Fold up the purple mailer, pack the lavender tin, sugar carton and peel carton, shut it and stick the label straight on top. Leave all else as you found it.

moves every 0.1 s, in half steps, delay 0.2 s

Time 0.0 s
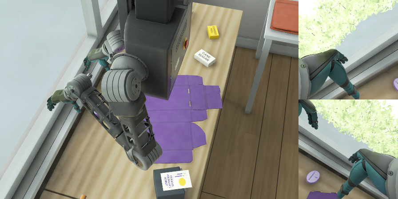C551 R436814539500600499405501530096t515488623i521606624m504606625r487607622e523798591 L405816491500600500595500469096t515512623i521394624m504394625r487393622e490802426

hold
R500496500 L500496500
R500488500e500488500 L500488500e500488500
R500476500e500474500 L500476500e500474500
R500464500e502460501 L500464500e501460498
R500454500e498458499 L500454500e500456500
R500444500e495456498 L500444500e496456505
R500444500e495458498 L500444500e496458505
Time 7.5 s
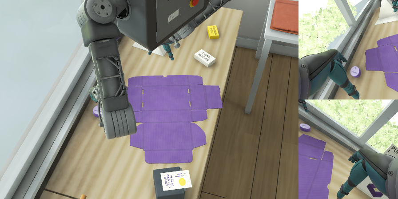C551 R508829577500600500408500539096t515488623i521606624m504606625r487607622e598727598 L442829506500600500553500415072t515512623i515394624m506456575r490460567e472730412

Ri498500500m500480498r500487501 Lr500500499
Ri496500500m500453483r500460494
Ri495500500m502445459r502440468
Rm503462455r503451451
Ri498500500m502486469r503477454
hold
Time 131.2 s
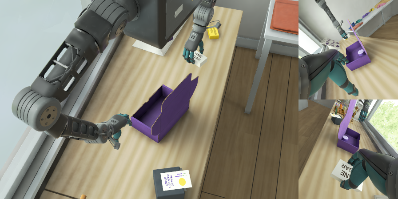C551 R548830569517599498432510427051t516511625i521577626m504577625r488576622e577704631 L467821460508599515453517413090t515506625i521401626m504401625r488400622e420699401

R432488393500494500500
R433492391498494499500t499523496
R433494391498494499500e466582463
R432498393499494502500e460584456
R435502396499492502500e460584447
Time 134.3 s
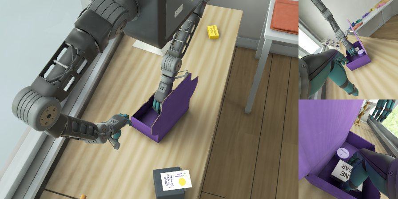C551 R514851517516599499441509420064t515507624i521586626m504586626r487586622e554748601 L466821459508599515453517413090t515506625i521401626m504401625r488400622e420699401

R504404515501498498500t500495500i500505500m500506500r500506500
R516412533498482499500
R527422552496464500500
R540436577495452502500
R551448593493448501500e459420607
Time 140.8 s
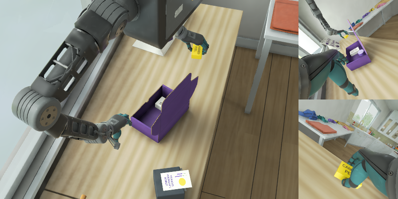C551 R551830583518598508597483483045t515517624i521577625m504578625r487578621e541722636 L466821459508599515453517413090t515506625i521401626m504401625r488400622e420699401

R448490391499518502500
R448492400500524500500
R446496410500540500500
R448498420498556499500
R451498428497564501500
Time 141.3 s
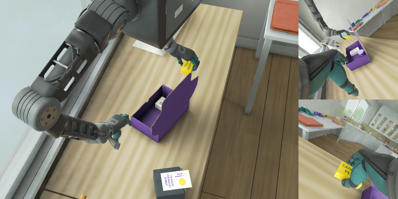C551 R536828554520598503590483459045t515517624i521577625m504578625r487578621e533734627 L466821459508599515453517413090t515506625i521401626m504401625r488400622e420699401

R451498434499564502500
R449500433499564502500
R448500435500564500500
R451500434497564501500
R451500434499564502500
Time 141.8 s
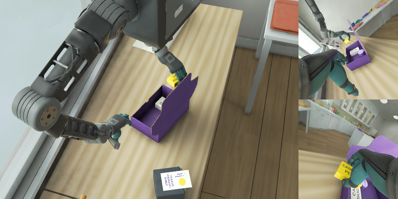C551 R525827537519598493559483421045t515517624i521577625m504578625r487578621e537737623 L466821459508599515453517413090t515506625i521401626m504401625r488400622e420699401

R452502435499564502500
R451500434499564502500
R452500435499566502500
R451500432499566502500
R453500433499564502500
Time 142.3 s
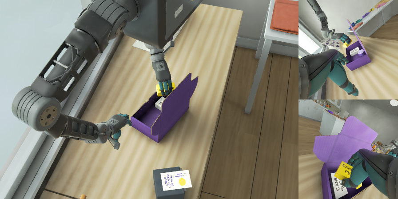C551 R512827520512598484507483402045t515517624i521577625m504578625r487578621e544741617 L466821459508599515453517413090t515506625i521401626m504401625r488400622e420699401

R451502432499564502500
R453504433501564503500
R458512437501562503500
R465526447501552503500
R470540458501540503500
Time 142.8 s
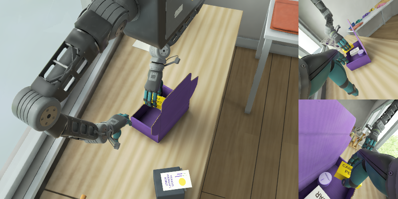C551 R500828502502598479454482413045t515517624i521577625m504578625r487578621e559747598 L466821459508599515453517413090t515506625i521401626m504401625r488400622e420699401

R482532477501522503500
hold
hold
R500500500502500501500
R501500498
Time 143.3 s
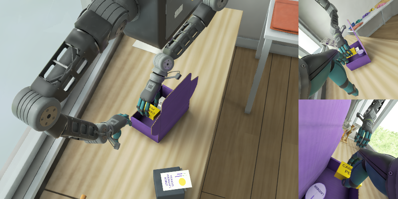C551 R495833497497598479439482423045t515517624i521577625m504578625r487578621e565749585 L466821460508599515453517413090t515506625i521401626m504401625r488400622e420699401

hold
hold
hold
R498536499
R498572499
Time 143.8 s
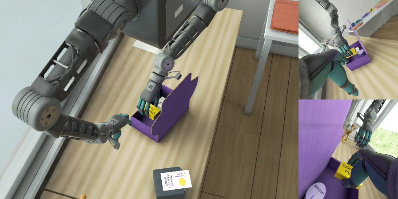C551 R495833497497598480439482423045t515517624i521577625m504578625r487578621e565749584 L466821459508599515453517413090t515506625i521401626m504401625r488400622e420699401

R496590500500502500500t501522495m500494499r500498501
R497582501
R499566502
R499546502t500517497i500490498m500495499
R500524500t500506500i500497500m500498500r500499500
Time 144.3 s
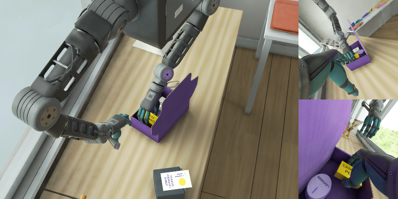C551 R495852497497598480438482423045t515518624i521578625m504578625r487578622e553753582 L466821459508599515453517413090t515506625i521401626m504401625r488400622e420699401

Rt500499500i500501500m500501500r500501500
Rt500497500i500503500m500503500r500504500
Rt500496500i500505500m500505500r500505500
hold
Ri500501500
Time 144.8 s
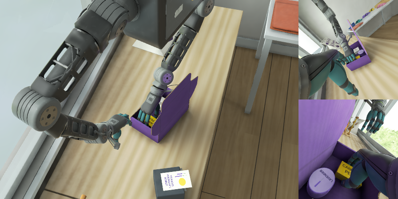C551 R495855497497598480438482423052t515514624i521581625m504580625r487582622e550754582 L467821459508599515453517413090t515506625i521401626m504401625r488400622e420699401

Rm500503500
hold
hold
Rm500502499
hold
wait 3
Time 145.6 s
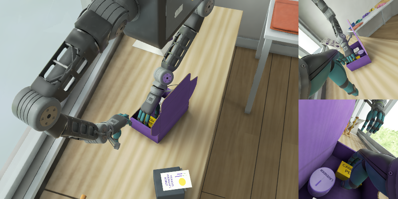C551 R495855497497598480438482423056t515512624i521582625m504584625r487583622e550754582 L467821459508599515453517413090t515506625i521401626m504401625r488400622e420699401

R500470500 L494500517497484501500t500492500i500508500m500508500r500508500
R503440503 L492500533493470501500t500488500i500511500m500512500r500511500
R509428510m500500501 L495500541491462500500i500510500m500512500r500511500
R512438518t500499500m500498501 L493500541491464500500t500490500i500510500m500512500r500511500
R511442525r500500499 L490498537493466501500t500490500i500511500m500511500r500511500e539514482
R518446534t500504500i500495500m500495500r501495499 L491498529493472501500t500491500m500505500r500505500
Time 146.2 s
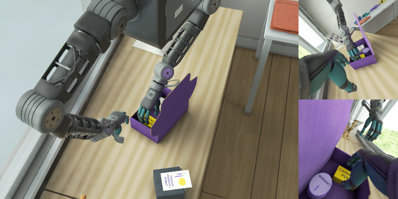C551 R496843498497598480438482423057t515512625i521582625m504584625r487583622e560750585 L465821467505599511474512404064t515493625i521414626m504415625r488414622e425701398

R528448554501506498500m500495500 Lt500498500m500503500r500504500
R534456576503512499500t500501500i500499500m500499500r500496500 Lt500498500i500502500
R542474598505516498500t501507499i500496499m500497499 L499500502i500503500m500502500
R545488610505516498500t500502500i500498500m500499500 Li500501500m500501500
R546496617505516498500t500508499i500495500m500496500 Lt500498500
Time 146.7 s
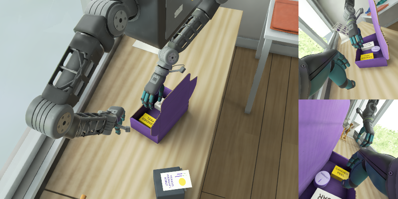C551 R502832511497598481434484427050t515515625i521578625m504580625r488578621e574740596 L464821470503600508486508401048t515486625i521423626m504422625r488421622e429703397

R538500600504514500500t500498500i500501500m500499500
R523502556i500502500
R506500516500504500500
hold
hold
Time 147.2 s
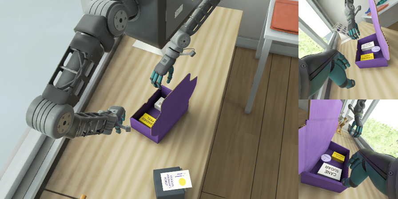C551 R511831533496599484426487434045t515517624i521577625m504577625r487578622e580730606 L464821470503600508486509401046t515484625i521423626m504423625r488422622e429703397

hold
R500494500e502492496 L500494500e503492499
R500478500e502476496 L500478500e503478499
R502460501e503460497 L500460500e500460500
R500450500e503452499 L500450500e498450499
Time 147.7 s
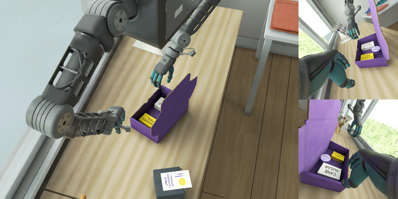C551 R511829533496599484426487434046t515516624i521577625m504577625r487578622e581728606 L464819470503600508486509401045t515483625i521423626m504423625r488422622e429701396

R500450500e502452501 L500448500e498450499
R500456500e500456500 L500456500e500456500
R500470500e496466498 L500470500e504470502
hold
hold
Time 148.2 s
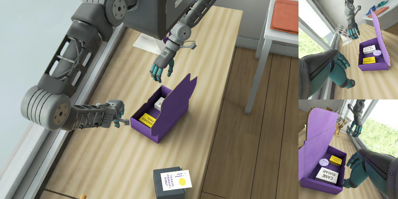C551 R511818533496599485426487434046t515516624i521577625m504577625r487578622e581717606 L463808470503600508486509401045t515483625i521423626m504423625r488422622e429690396

hold
hold
hold
L500500500
B500500506
B500500519
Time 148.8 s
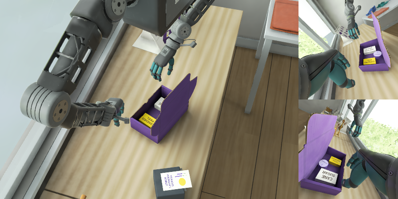C551 R511818533496599485426487434046t515516624i521577625m504577625r487578622e581716606 L464808470503600508486509401045t515483625i521423626m504423625r488422622e430689396

B500501537
R500500500 B499502552
B499502564
B500502572
B500502576
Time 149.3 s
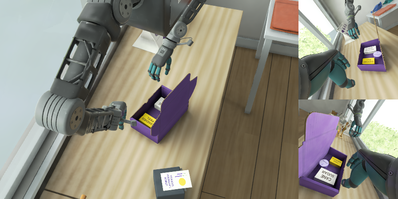C551 R507818533499599484438487423046t515516624i521577625m504577625r487578622e567716614 L471808463502600508502508400045t515483625i521423626m504423625r488422622e446690386

B500502574
B500502569
B500502559
B500501546
B500501530
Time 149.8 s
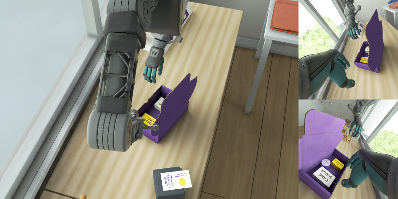C551 R502818532502599484456487411046t515516624i521577625m504577625r487578622e539716625 L482808455500600509524509403045t515483625i521423626m504423625r488422622e478690374

B500500514
hold
hold
hold
hold
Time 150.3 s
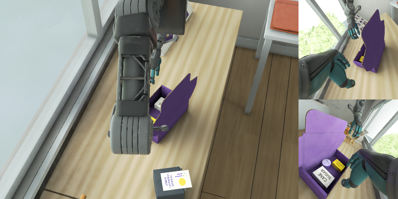C551 R501818531503599484461487409046t515516624i521577625m504577625r487578622e533716626 L485808454499600509529509405045t515483625i521423626m504423625r488422622e485690373

hold
R494492517 L506490505509500504500
R490482533 L513480510519500506500
R487478544 L518474514525500507500
R486478542 L517474516526500505500e484500502
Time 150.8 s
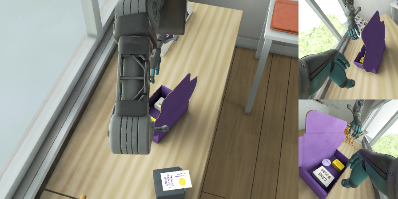C551 R499815536503599484461487409046t515516624i521577625m504577625r487578622e532714629 L486805456496599517529517406045t515483625i521423626m504423625r488422622e485689373

R487478544 L519474517528502506500e481504503
R488470556 L523476521532504508500
R492464562500502500500 L532478527532506508500
R506466544502512496500 L529488533508512497500
R523476517501522492500 L520498533476518489500
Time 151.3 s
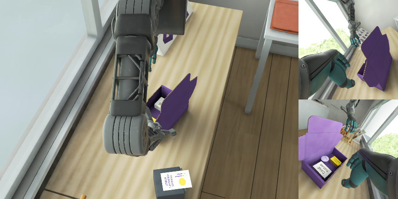C551 R497809548503599485461487409046t515516624i521577625m504577625r487578622e526703640 L491799461492592539525540412045t515483625i521423626m504423625r488422622e482690373

R531486499501522492500 L514502524464520486500
R522494495502516495500e555492479 L511502516476514489500
R517498490503512497500e542498479 L505504509485508493500
R516500488501510498500 L503506503486504496500
R518500488501510498500 L505506504489504495500
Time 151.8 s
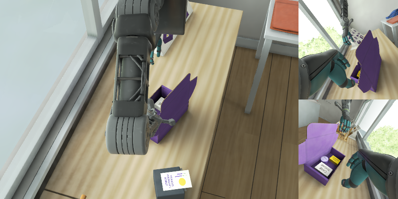C551 R502805549506599486447491416046t515516624i521577625m504577625r487578622e539699637 L495800466503597522516521404045t515483625i521423626m504423625r488422622e484691373

R516500489502510496500 L504502511494506495500
R516500488502510496500 L500500515495506498500
R516500489502510496500 L501502512491506496500e460512506
R516500489502510496500 L502506505486506496500
R516498488501510498500e530496476 L506508505487506494500
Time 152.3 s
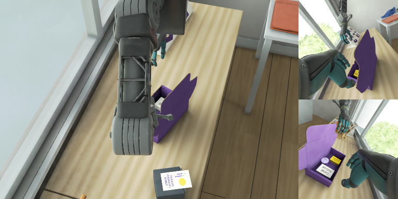C551 R506805546508599486439493421046t515516624i521577625m504577625r487578622e548699631 L496801468507599515513514402045t515483625i521423626m504423625r488422622e484693374

R516498488501510498500e530494476 L505508504487506494500
R522500486502512496500e539494467 L506508507487506494500
R526502481502514495500 L507508508485508493500
R530500476502516495500 L507508510484508493500
R530500476502516495500 L506510511481510494500
